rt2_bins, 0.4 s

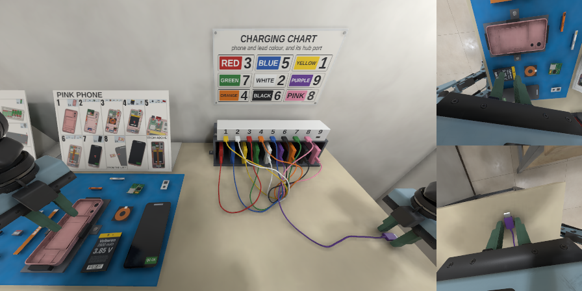R 376 -446 14, -1 -1 -100, -100 -2 1, 25. L 364 320 127, 0 0 -100, 94 -34 0, 21. Base. Head 0 37. Camera 217 0 425, 80 0 -61, 0 -100 0

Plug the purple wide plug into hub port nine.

0 128 128 127 128 128 128 255 128 128 128 128 128 128 207 128 128 128 128 128
